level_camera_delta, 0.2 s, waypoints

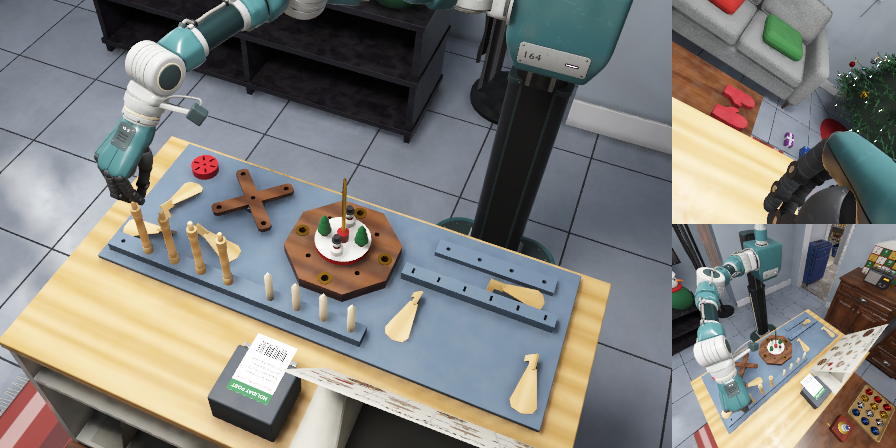R -326 896 791, -2 100 2, -58 0 -82, 0, tips 15 41 124, 24 50 125, 7 50 125, -10 41 61, -21 40 55. Base. Camera 1948, 1 78 63, 100 -1 0

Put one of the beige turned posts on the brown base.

R487515517500505500511t500489500i502513501m500513500r500499503l500500502 B500500500
